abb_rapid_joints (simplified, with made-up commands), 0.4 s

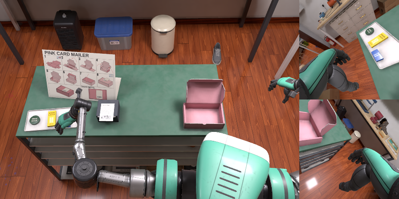R joints 102 68 -79 85 103 -71 -18, 564 -337 1080, -1 0 -100, 81 59 -1, 75, tips 15 1 124, 21 92 126, 4 92 126, -13 93 122, -28 94 108. L joints 34 98 -32 85 60 -91 96, 358 703 996, -1 1 -100, 26 -96 -1, 72, tips 15 -3 124, 21 -90 125, 4 -90 125, -12 -91 122, -27 -92 108. Torso joints 252. Base. Camera -267 216 2237, 55 6 -83, 8 -100 -2
T_ROB_R: MoveAbsJ [101.8,67.5,-79.4,85.1,102.5,-70.8,-18.5], v10, fine, tool0;
T_ROB_R: g_MoveTo 75.3;
T_ROB_R: Set_thumb [15.1,1.3,124.3];
T_ROB_R: Set_index [20.9,91.6,125.9];
T_ROB_R: Set_middle [4.3,91.6,125.6];
T_ROB_R: Set_ring [-12.7,92.6,122.0];
T_ROB_R: Set_little [-27.9,93.6,107.6];
T_ROB_L: MoveAbsJ [33.7,98.3,-31.5,84.6,60.3,-90.7,96.4], v10, fine, tool0;
T_ROB_L: g_MoveTo 71.7;
T_ROB_L: Set_thumb [15.0,-3.4,124.3];
T_ROB_L: Set_index [20.9,-90.3,125.3];
T_ROB_L: Set_middle [3.6,-89.8,125.1];
T_ROB_L: Set_ring [-12.4,-90.6,121.7];
T_ROB_L: Set_little [-27.2,-91.7,108.3];
Set_torso [251.9];
Set_base [0.0,0.0,0.0];

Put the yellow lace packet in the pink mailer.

T_ROB_R: g_MoveTo 75.2;
T_ROB_R: Set_thumb [15.2,1.4,124.4];
T_ROB_R: Set_index [20.8,91.8,125.9];
T_ROB_R: Set_middle [4.4,91.7,125.7];
T_ROB_R: Set_ring [-12.7,92.8,122.0];
T_ROB_R: Set_little [-27.8,93.6,107.7];
T_ROB_L: MoveAbsJ [33.4,96.5,-30.3,78.3,58.9,-92.3,96.2], v100, fine, tool0;
T_ROB_L: g_MoveTo 71.9;
T_ROB_L: Set_thumb [15.0,-3.1,124.2];
T_ROB_L: Set_index [20.9,-90.5,125.2];
T_ROB_L: Set_middle [3.7,-90.0,125.1];
T_ROB_L: Set_ring [-12.3,-90.8,121.7];
T_ROB_L: Set_little [-27.4,-91.8,108.5];
